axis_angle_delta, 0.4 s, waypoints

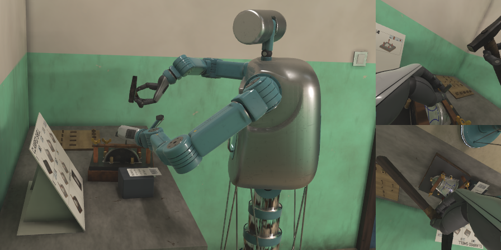R 551 -117 1148, 98 15 -9, -13 30 -94, 10, tips 16 36 123, 20 63 127, 3 61 126. L 552 -30 1004, 25 -89 -37, -97 -20 -16, 2, tips 16 -39 124, 22 -56 126, 4 -56 126. Base. Camera 41 1708 1535, 15 -95 -26, -98 -17 6

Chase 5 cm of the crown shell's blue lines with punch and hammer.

right position: -0.8 -0.2 -0.1; rotation: 0.44 -0.87 -0.23 1.8; gripper: 0.0; thumb: 0.2 2.2 -1.0; index: 0.0 -1.5 -0.5; middle: 0.2 -1.6 -0.8
left position: 0.0 0.0 -0.2; rotation: -0.90 0.07 -0.43 0.1; gripper: 0.0; thumb: 0.2 -2.1 -0.9; index: -0.2 1.3 -0.5; middle: 0.1 0.8 -0.4
